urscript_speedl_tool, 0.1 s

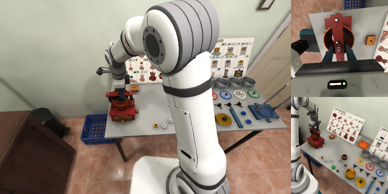R -120 537 466, 0 100 -1, -6 1 100, 38. Base. Camera 731, 0 78 63, 100 0 0

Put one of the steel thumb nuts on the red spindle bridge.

speedl(in_tool([0.000, -0.010, -0.088, 0.00, 0.00, 0.00]), a=5)
rq_move(166)
set_base([0.000, 0.000, 0.00])
